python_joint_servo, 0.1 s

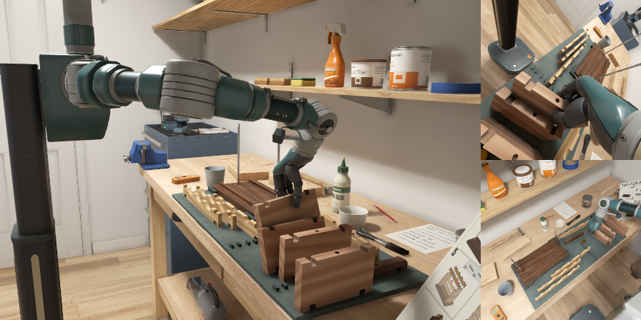R joints 90 69 -103 82 118 -77 -95, 491 -367 144, 7 -18 -98, -19 96 -19, 16, tips 15 27 125, 24 58 126, 4 58 125, -12 57 122, -27 57 109. Torso joints 808. Base. Camera -15 -1171 448, 41 89 -21, 91 -42 1
arm.servo_j([1.579, 1.207, -1.790, 1.436, 2.068, -1.338, -1.655])
arm.gripper.move(0.016)
arm.move_thumb(0.015, 0.027, 0.125)
arm.move_index(0.024, 0.058, 0.126)
arm.move_middle(0.004, 0.058, 0.125)
arm.move_ring(-0.012, 0.057, 0.122)
arm.move_little(-0.027, 0.057, 0.109)
torso.move(0.808)
base.move(0.000, 0.000, 0.000)

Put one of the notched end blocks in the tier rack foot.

arm.servo_j([1.569, 1.206, -1.780, 1.399, 2.104, -1.364, -1.694])
arm.gripper.move(0.001)
arm.move_thumb(0.013, 0.060, 0.112)
arm.move_index(0.020, 0.040, 0.118)
arm.move_middle(0.004, 0.053, 0.123)
arm.move_ring(-0.012, 0.051, 0.120)
arm.move_little(-0.027, 0.056, 0.109)
